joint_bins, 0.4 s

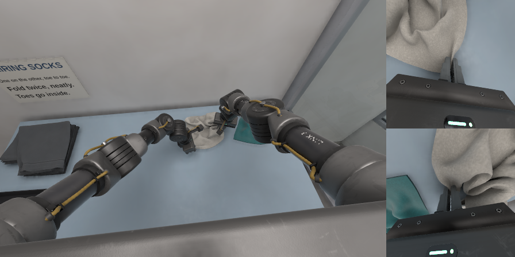R joints 60 2 -111 17 -43 2 -46, 650 -224 818, 23 -2 -97, 32 95 5, 5. L joints 45 -9 -57 30 -46 -30 8, 543 -55 817, 10 -34 -94, -99 -12 -6, 5. Torso joints 939. Base. Head -6 56. Camera 118 -7 1623, 56 -6 -83, -10 -99 0

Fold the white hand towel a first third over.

137 157 168 185 113 88 133 10 122 142 128 168 119 112 145 7 128 128 128 128 128 128
